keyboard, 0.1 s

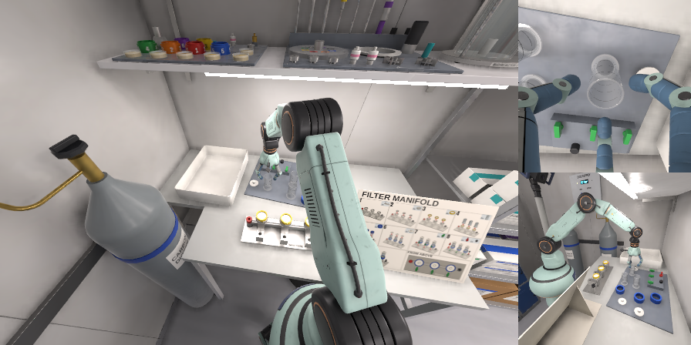R 47 613 624, 0 100 0, -81 0 59, 60, tips 0 -38 147, 33 19 147, -33 19 146. Base. Camera 724, 0 69 72, 100 0 0

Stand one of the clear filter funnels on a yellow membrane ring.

> a1 f15 s1
